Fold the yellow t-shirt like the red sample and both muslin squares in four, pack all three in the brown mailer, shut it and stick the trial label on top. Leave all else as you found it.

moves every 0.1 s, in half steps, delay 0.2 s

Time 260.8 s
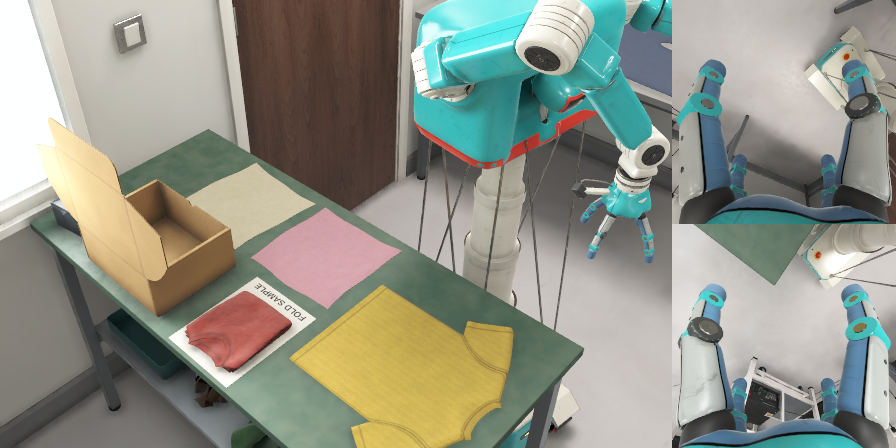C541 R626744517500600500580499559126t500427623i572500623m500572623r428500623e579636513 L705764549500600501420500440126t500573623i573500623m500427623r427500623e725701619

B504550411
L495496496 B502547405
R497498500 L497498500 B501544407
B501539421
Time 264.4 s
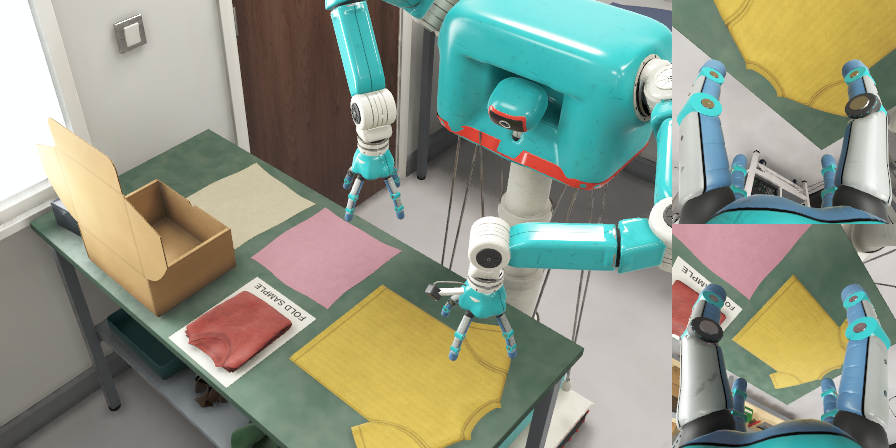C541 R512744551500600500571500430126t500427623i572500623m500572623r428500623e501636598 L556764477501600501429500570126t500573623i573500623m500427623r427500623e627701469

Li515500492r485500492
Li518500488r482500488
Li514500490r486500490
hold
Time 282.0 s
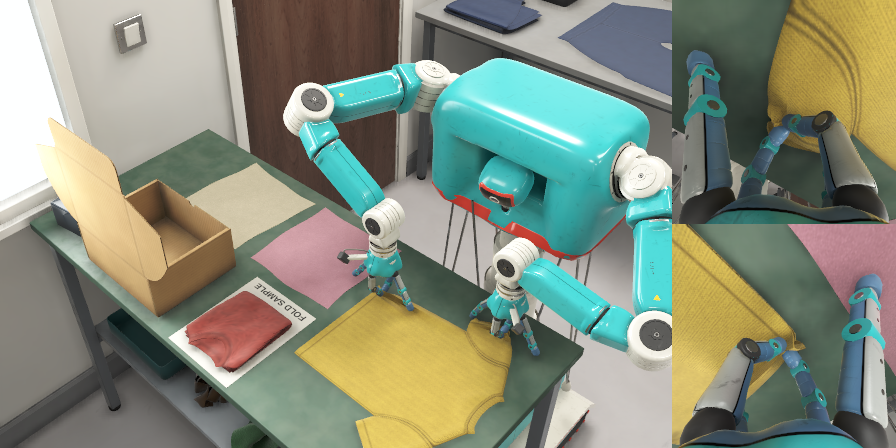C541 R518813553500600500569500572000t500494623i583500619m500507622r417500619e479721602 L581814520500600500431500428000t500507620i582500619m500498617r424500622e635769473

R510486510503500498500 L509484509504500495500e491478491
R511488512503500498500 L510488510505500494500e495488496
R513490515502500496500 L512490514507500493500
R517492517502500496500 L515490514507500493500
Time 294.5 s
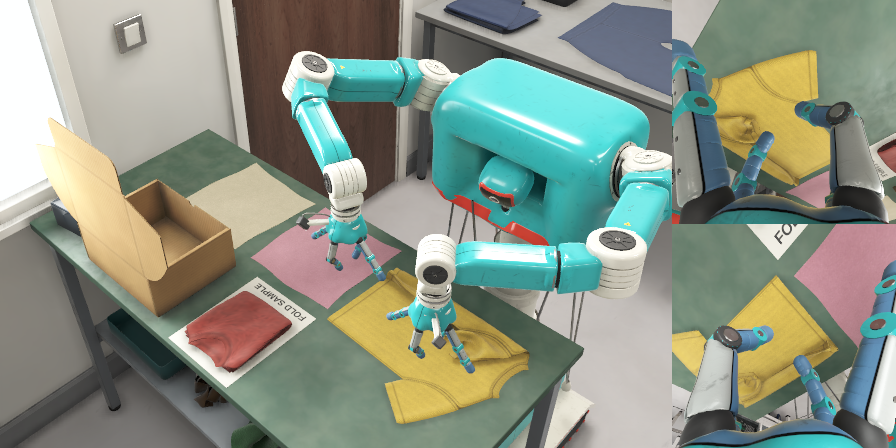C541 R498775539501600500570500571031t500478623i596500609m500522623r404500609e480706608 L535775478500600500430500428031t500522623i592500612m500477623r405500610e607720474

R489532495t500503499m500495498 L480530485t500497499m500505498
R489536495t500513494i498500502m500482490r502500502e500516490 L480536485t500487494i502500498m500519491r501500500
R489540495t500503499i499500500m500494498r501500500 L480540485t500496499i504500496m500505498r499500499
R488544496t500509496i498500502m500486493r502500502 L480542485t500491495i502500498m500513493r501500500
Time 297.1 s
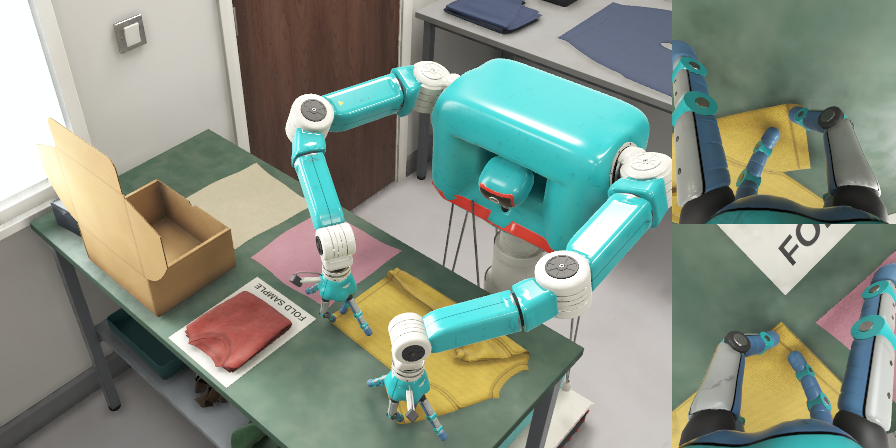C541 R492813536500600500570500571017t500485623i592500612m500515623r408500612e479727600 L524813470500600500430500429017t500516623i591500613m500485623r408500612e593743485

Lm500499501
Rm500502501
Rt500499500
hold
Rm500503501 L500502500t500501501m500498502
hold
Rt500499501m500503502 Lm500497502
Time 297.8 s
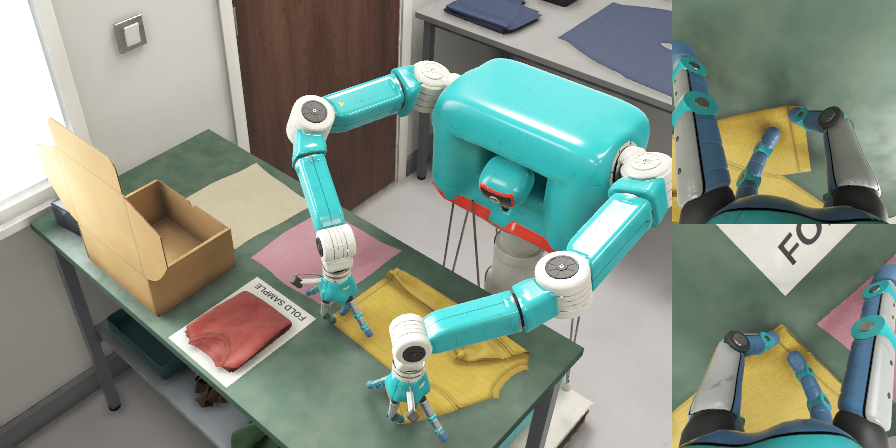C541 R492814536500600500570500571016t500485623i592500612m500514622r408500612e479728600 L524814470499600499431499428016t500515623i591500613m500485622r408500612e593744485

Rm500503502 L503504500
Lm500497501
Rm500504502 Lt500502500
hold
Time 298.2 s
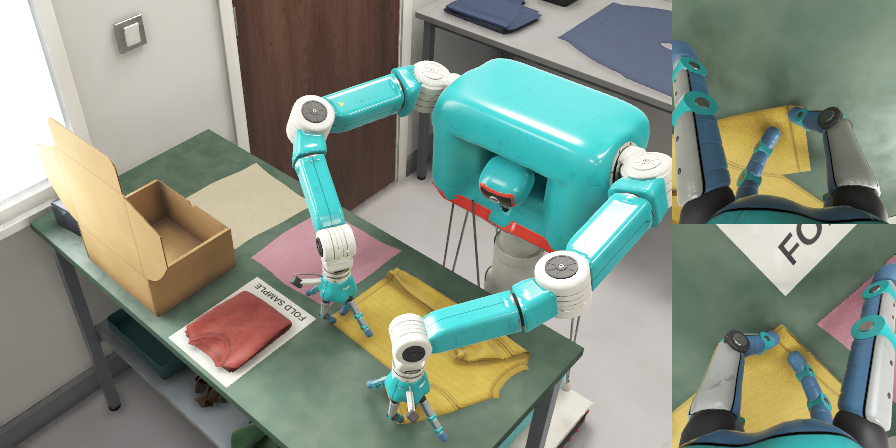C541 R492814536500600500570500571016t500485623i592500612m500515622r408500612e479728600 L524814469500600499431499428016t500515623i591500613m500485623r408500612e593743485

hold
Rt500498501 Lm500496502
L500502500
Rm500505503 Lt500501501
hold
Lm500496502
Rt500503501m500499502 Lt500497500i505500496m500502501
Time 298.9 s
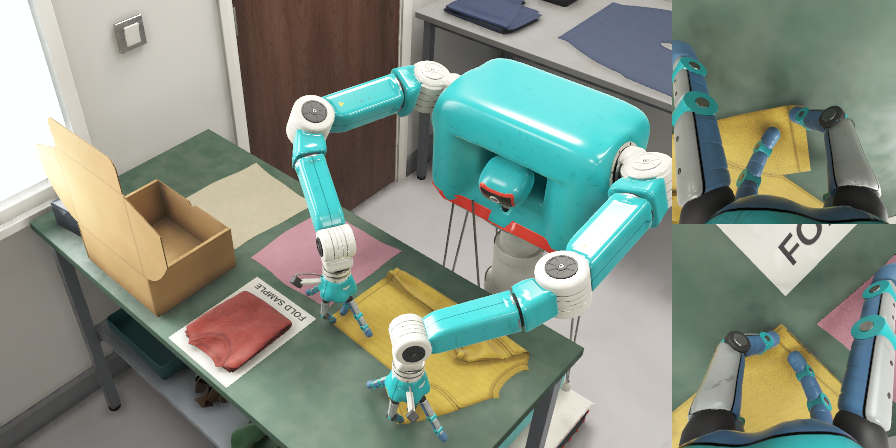C541 R492814536500600500570500571017t500484623i592500612m500515623r408500612e479728600 L524814469500600500431499428017t500516623i591500613m500485623r408500612e593744485

R502502503t500505500m500496501 L504504502t500495500m500504500
R503502505t500506500m500495500 L505504504m500505500
R505504507t500507499m500494499 L505502504t500495500m500505500
R505502507t500506500m500495500 L506502505t500495500m500504500
R505502507t500506500 L506504505m500504500
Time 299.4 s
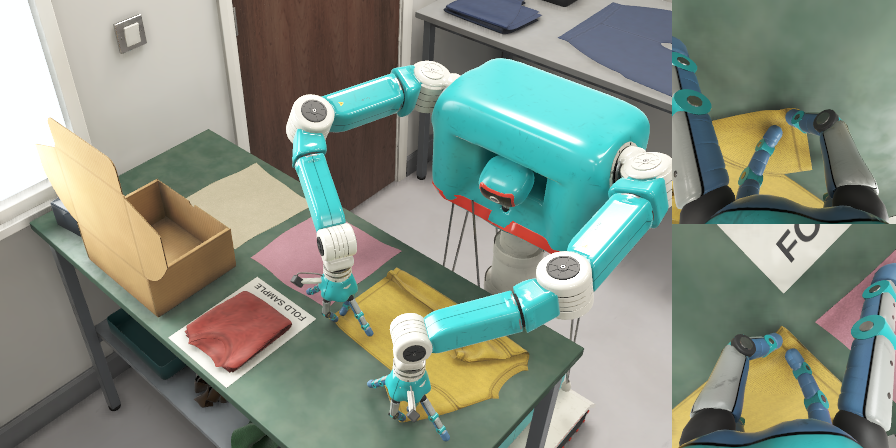C541 R493814536500600500570500571008t500489624i592500612m500510623r408500612e479728600 L525814470499600500431499428009t500511623i595500609m500489623r408500612e594743484

R505502507t500505500m500496501 L506504505t500495500m500504500
Rt500506499m500495501 Lt500496500m500504500
Rt500502499m500493502 Lt500496500
R501506504t500509495m500487496 Lt500495500m500505502
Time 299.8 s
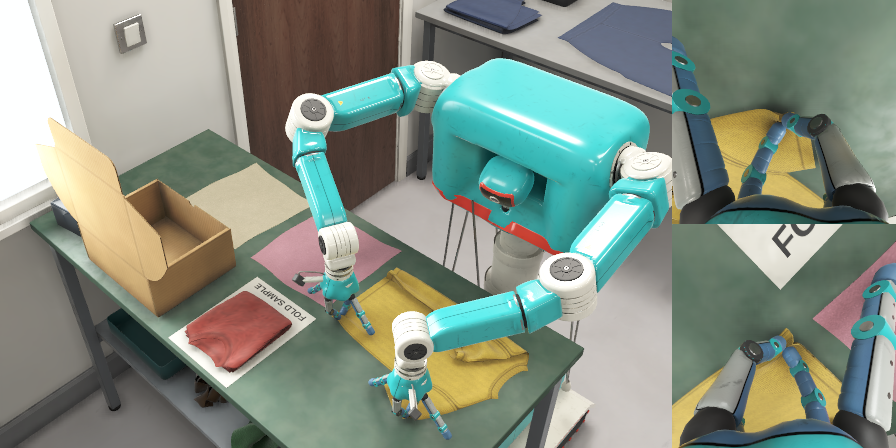C541 R493813537500600499570501571000t500494625i592500612m500507624r408500612e479727601 L525814471499600499431499428000t500506623i596500609m500494623r408500612e595743483

R501508504t500523484i502500498m500472477r498500498 L503504500t500495500m500505503
Rt500531474i499500501m500463456r501500501 Lm500506501
Rt500534470i497500503m500461449r503500503 Lt500490494m500513493
Rt500532471i496500503m500460451r504500503 Lt500476482i498500502m500533476r499500499
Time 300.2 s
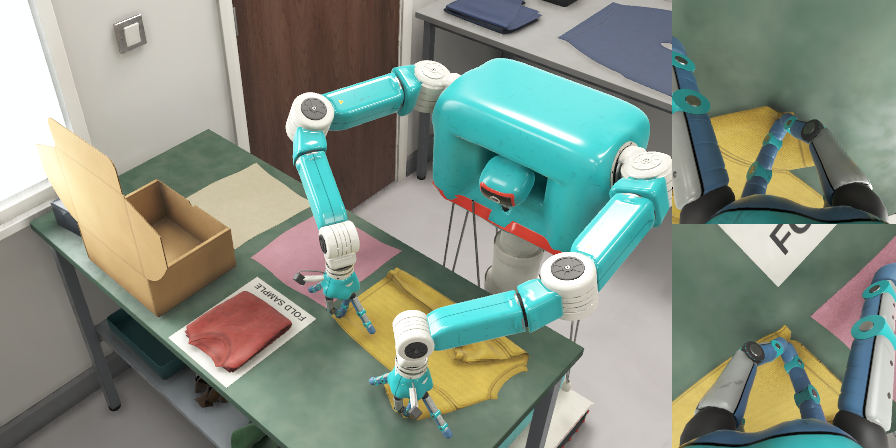C541 R494813537500600499570501571000t500496623i592500612m500503625r408500612e479727601 L526813471499600499430499428000t500505625i596500609m500497626r408500612e595743483

Rt500530473i496500503r504500503 Lt500466470i495500504m500545455r501500501
Rt500527474i496500503r504500503 Lt500465467i493500506m500547449r504500503
Rt500526475i496500502r504500502 Lt500466468m500548448r504500503
Ri498500502r502500502 Lt500467470i495500504r504500503
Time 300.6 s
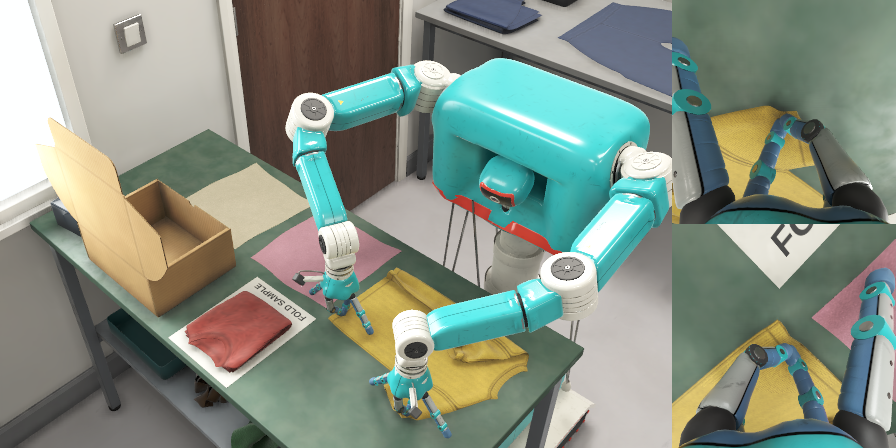C541 R493813537500600499570501571000t500502620i588500616m500506625r412500616e479727601 L525813471499600499431499428000t500503624i593500611m500497626r409500613e595743483

Li495500504r505500503
Ri496500502r504500502 Lm500548447
Ri496500502r504500502 Li497500502
Lr504500502
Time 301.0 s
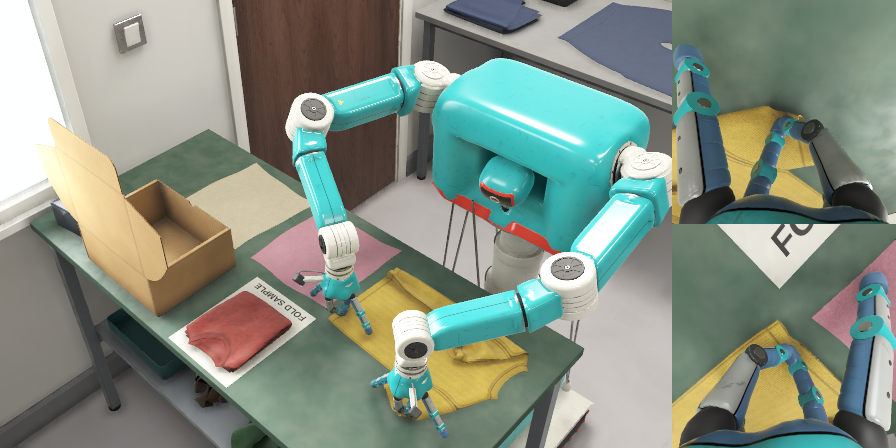C541 R493813537500600499570501571000t500502620i585500617m500506625r415500617e479727601 L525813471499600499431499428000t500502623i587500616m500497627r415500617e595743483

Ri497500502r503500502 Lr505500503
Ri496500502r504500502 Li498500501r505500503
Lr504500502
Ri499500500r501500500 Li498500501
Ri499500500r501500500 Li497500501
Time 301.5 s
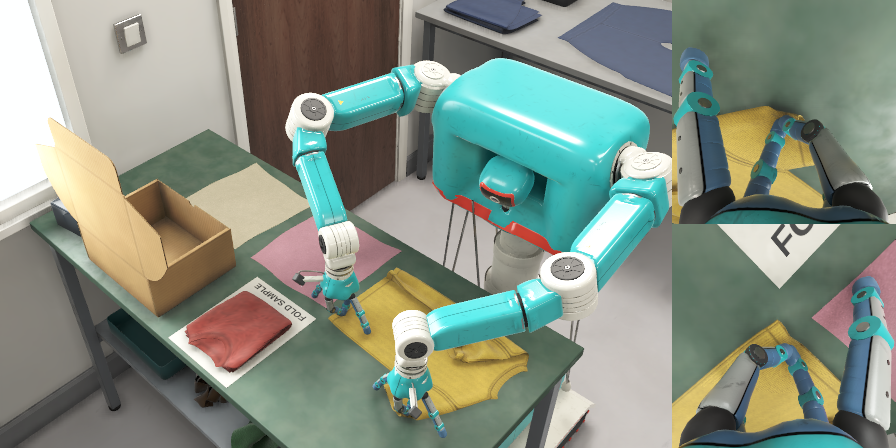C541 R493813537500600499570501571000t500502620i580500620m500506625r420500620e479727601 L525813471499600499431499428000t500502623i585500618m500497627r420500620e595743483

Ri499500500r501500500 Li497500502r502500500
Ri498500501r502500501 Li497500502r502500501
Li496500502
Li499500500
hold
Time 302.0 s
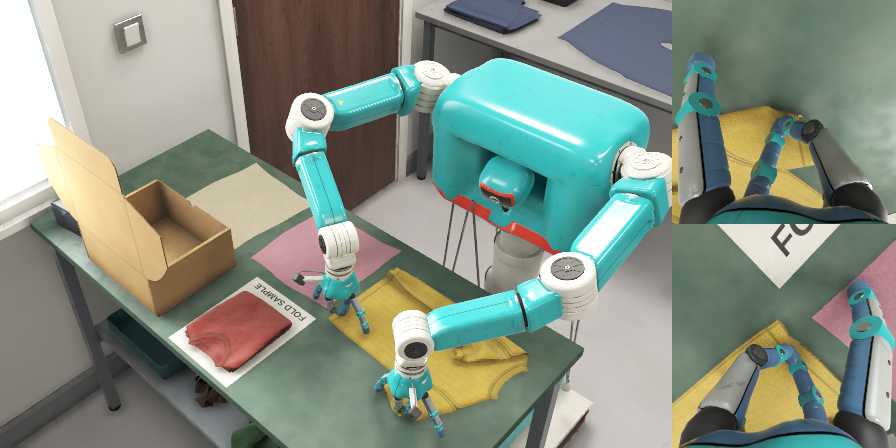C541 R493813537500600499570501571000t500502620i576500622m500506625r424500622e479727601 L525813471499600499431499428000t500502623i580500620m500497627r424500622e595743483

Li499500500
Li497500501
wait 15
R501502504 L503506500
R501498504 L504500502
R500492503 L504494502500502497500
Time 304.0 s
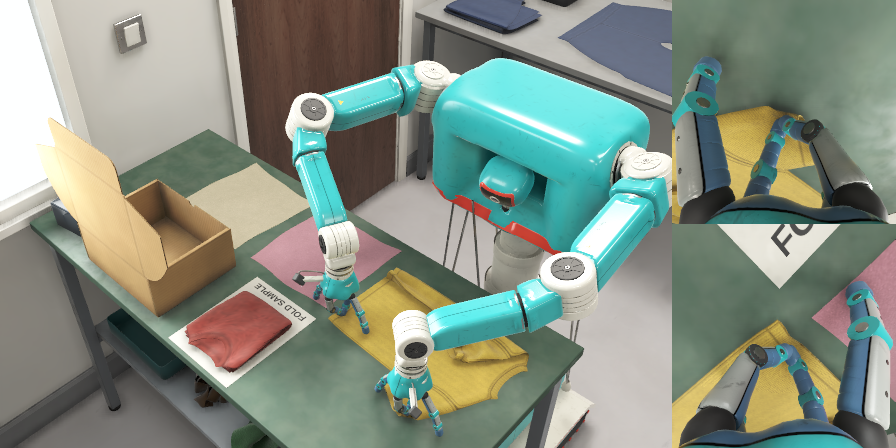C541 R493813537500600499570501571000t500502620i576500622m500506625r424500622e479727601 L525813471499600499431499428000t500502623i576500621m500497627r424500622e595743483

R502486503 L504486502
R502484503 L502482503
R501486502502500499500 L504484502
R500490500
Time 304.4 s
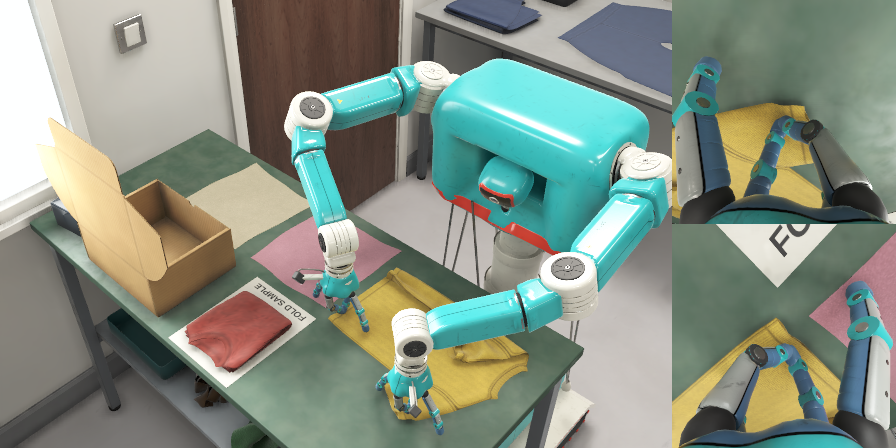C541 R493812537500600500570500571000t500502620i576500622m500506625r424500622e479726601 L526811471501600500430500429000t500502623i576500621m500496627r424500622e595742483

hold
Rt500512490i498500501m500470476r502500501 Lt500501500i502500499m500503498r497500498
Rt500508493i495500502m500476482r505500502 L501496502i510500495m500501496r490500494
Rt500505495i494500502m500481487r506500502 Lt500501500i514500492m500501497r486500491
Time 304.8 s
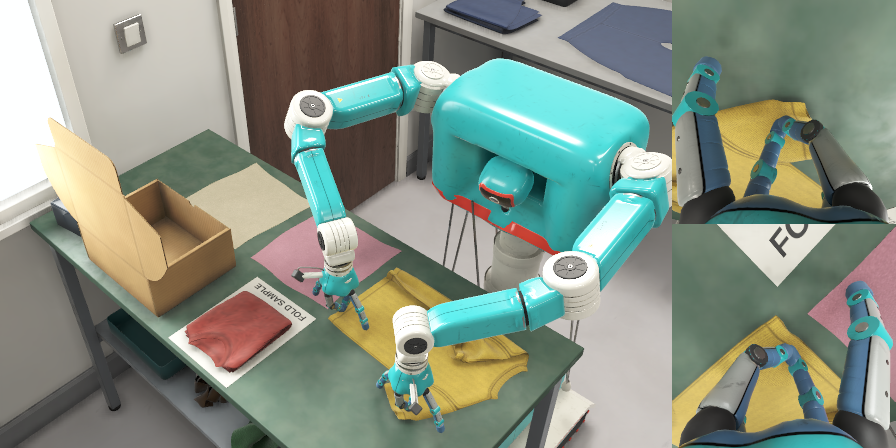C541 R493810537500600501570499571000t500502620i576500622m500507625r424500622e479726601 L526810471501600500430500429000t500502623i576500621m500496627r424500622e596741482

Rt500503496i494500502m500484489r506500502 Lt500495497i513500492m500508493r487500492
Rt500500498i494500502m500491494r506500502 Lt500492495i499500501m500513491r501500501
Rt500498500i502500499m500495497r498500499 Lt500495497i494500504m500510494r505500503
Rt500499499i509500496r491500496 Lt500498499i495500503m500505497r505500503
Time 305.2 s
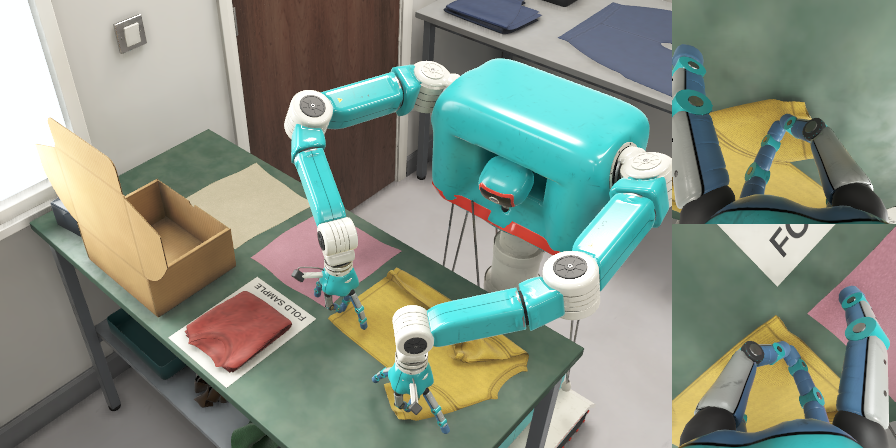C541 R493810537500600501570499571000t500499621i570500624m500506624r430500624e479725601 L526810471501600500430500429000t500504623i589500614m500494625r411500614e596741482

Ri513500494r487500494 Lt500499499i501500499r499500499
Ri513500494r487500494 Li505500497r495500497
Ri509500495r491500495 Li506500496r494500497
Ri506500497r494500497 Lt500498498m500506496
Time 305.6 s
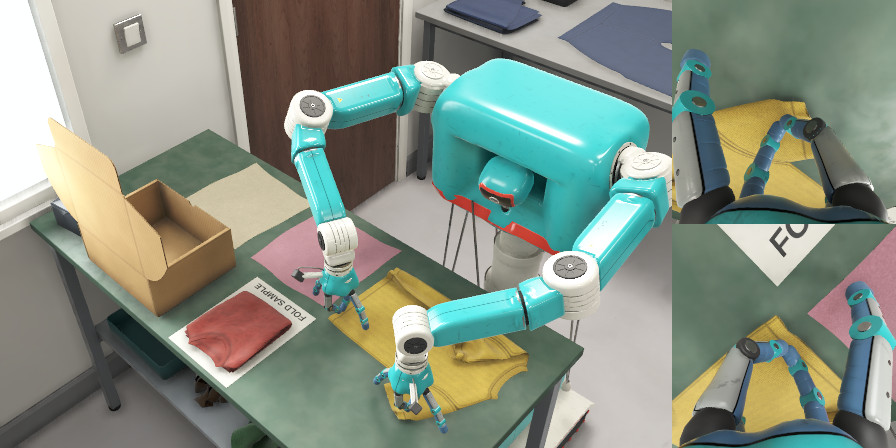C541 R493810537500600501570499571000t500496620i577500621m500506624r423500621e479725601 L526810471501600500430500429000t500504623i584500617m500494625r416500617e596741482

Rt500501500i504500498r496500498
Lt500497498i499500500m500507496r499500499
Rt500498500i502500499m500499498r498500499 Lt500500499i501500500m500503497r499500499
R503496500t500488502i505500496m500509501r495500496 Lt500510501i504500497m500493500r497500497
R504496502t500479502i509500493m500520501r491500493 Lt500520501i507500495m500482500r494500495
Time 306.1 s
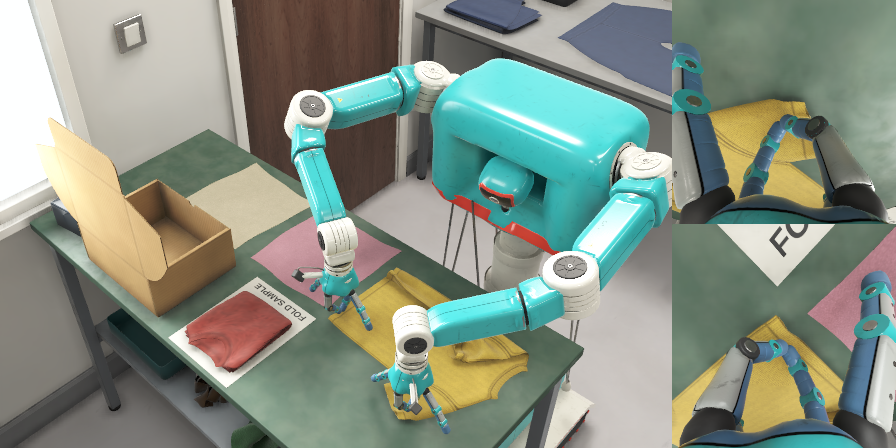C541 R493810537500600501570499571000t500496621i586500616m500506624r414500616e479726601 L526810471501600500430500429000t500504622i589500614m500494624r410500614e596741482

Rt500479501i509500493m500521501r491500493 L502496503t500521500i506500495m500480500r493500494
R502494503498500501500t500487500m500515500 L504494502t500514500r494500495
R504494502t500495500 L504494502r494500495
R504496502 Lm500497500r497500497
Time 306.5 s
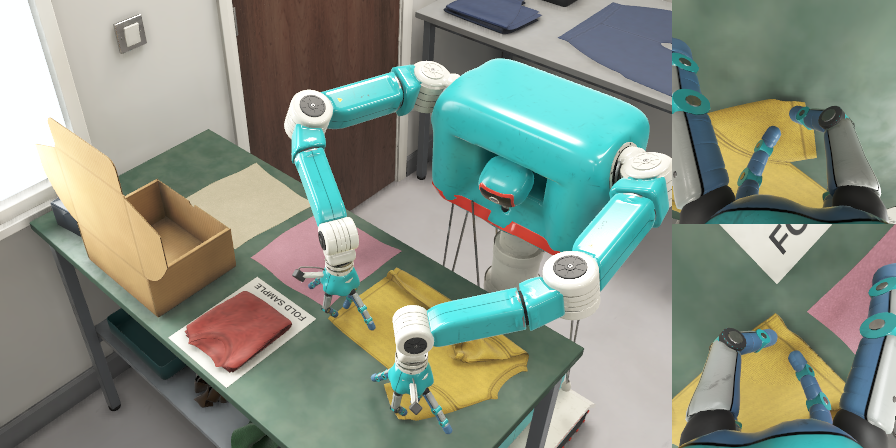C541 R494810538500600501570499571028t500478622i593500611m500519624r407500611e479725601 L526810471501600500430500429024t500520623i595500610m500482624r409500613e596741482

R504496502t500501501m500500499 L502496503i502500498r497500497
R504494502 L502496503t500499500
L502494503501500502500
R504496502498498501500 Lm500501500
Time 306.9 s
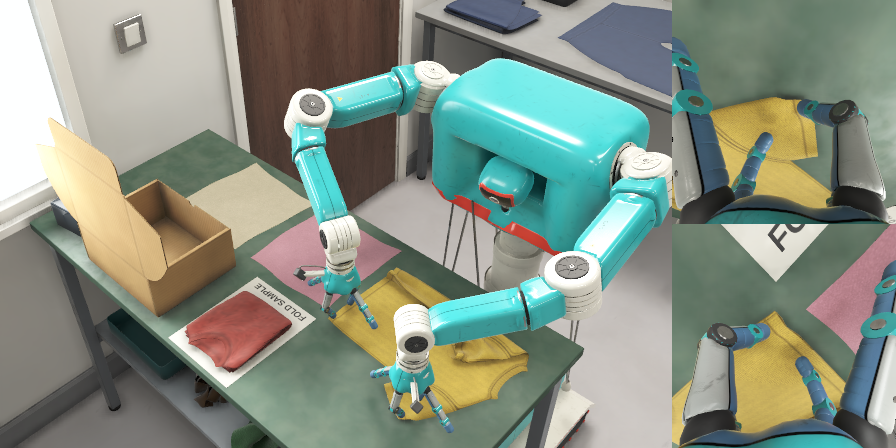C541 R494810538500600500570500571040t500473623i596500609m500526624r404500609e479725602 L527810472501600500430500429038t500526623i595500610m500474623r405500610e596740481

Lt500499500
R502496503t500501500m500499500
hold
R501498502 L504496502
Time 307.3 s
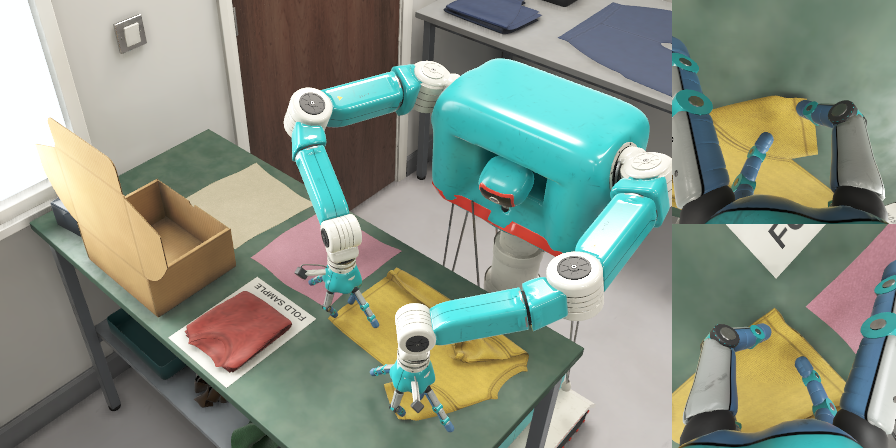C541 R495809538500600500569501572038t500474623i596500609m500526623r404500609e479724602 L527809472500600500430500429037t500525623i595500610m500475623r404500608e597740481

hold
hold
R501500502 L500502500
R501506502 L500508500
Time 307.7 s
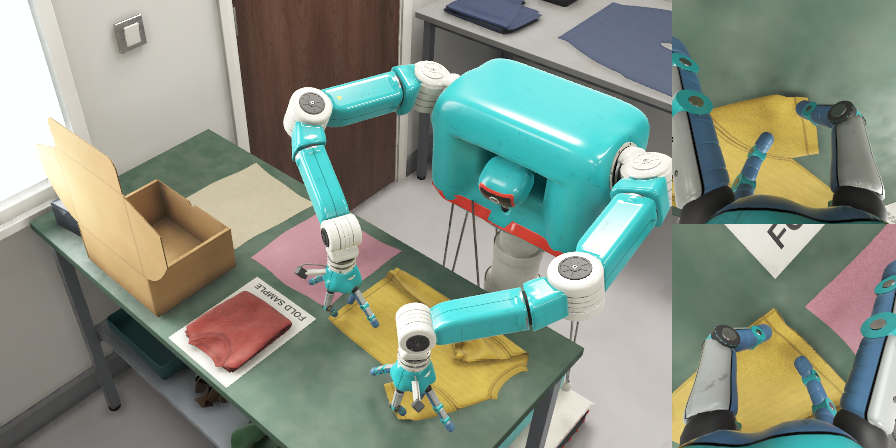C541 R495809538500600500569501572036t500475623i596500609m500525623r404500609e478724602 L527809472500600500430500429036t500525623i595500610m500475623r404500608e597740481

R503512500 L501512502
R502514499502502499500 L501514502500498500500
R500514500 L501514502
R501512502 L501512502
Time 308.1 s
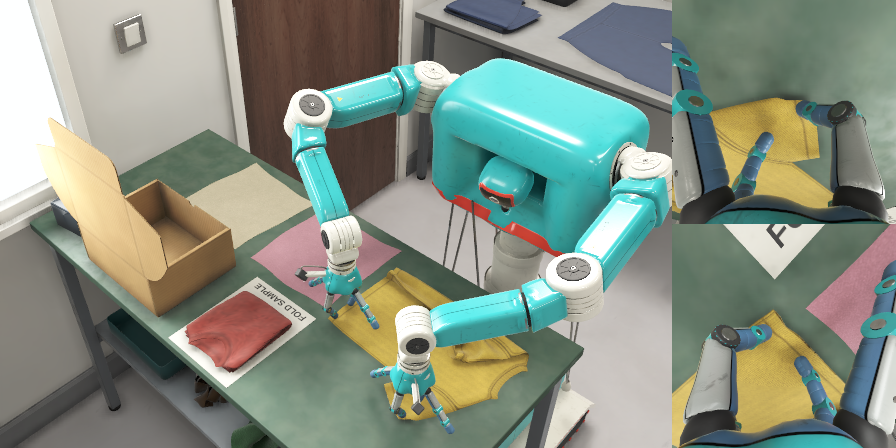C541 R495811538500600500569501572036t500475623i596500609m500525623r404500609e479725602 L527811472500600500430500429036t500525623i595500610m500475623r404500608e597741481

R501510502 L501508502
R501506502 L503506500
hold
hold
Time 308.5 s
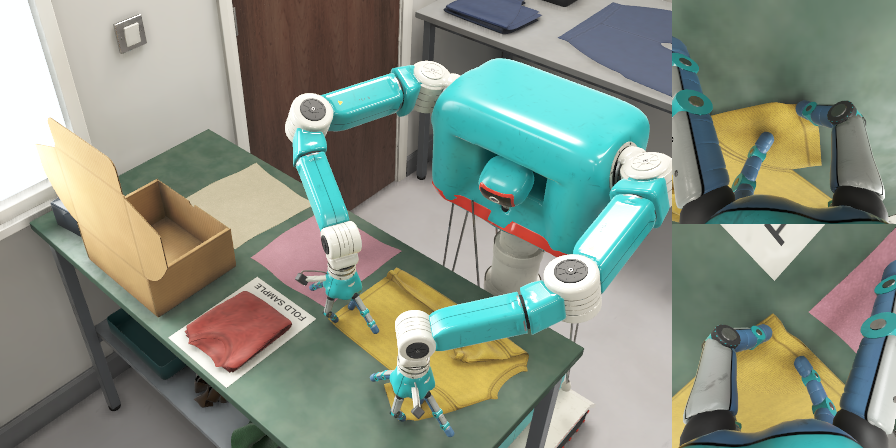C541 R495814538500600500570500571036t500475623i596500609m500524623r404500609e479727601 L527814472500600500431500428035t500525623i595500610m500476623r404500608e596743482

Lm500499501
Rm500501501
R501504502
Lm500498501
hold
R501502502
hold
R501504502
hold
Rm500502502 Lm500498502
Rt500499501 Lt500501501
hold
Rt500500501m500501501 Lt500500501i501500499m500499501
Rt500506500m500495500 Lt500494500m500504501
Lm500505500
R500504503t500506500m500495500 L501504502t500494499
Rt500506500m500495500 Lt500494500m500505500
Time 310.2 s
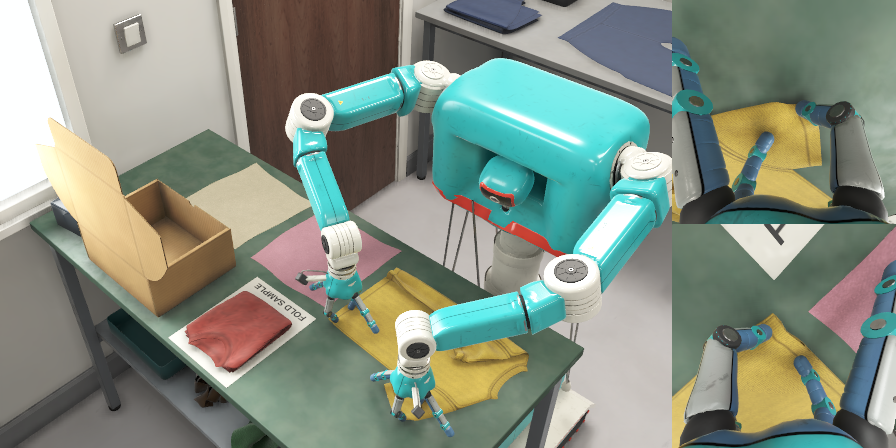C541 R495814538500600500570500571034t500476624i596500609m500524623r404500609e479727601 L527814472500600501431500428034t500524624i595500610m500476623r404500608e596743482

Rt500505500m500495500 L502504499t500495500m500505500
R501504502t500505500m500495500 Lt500495500
Rt500505500m500495500 Lt500495500m500504501
Rt500505500m500496500 Lt500495500m500504501
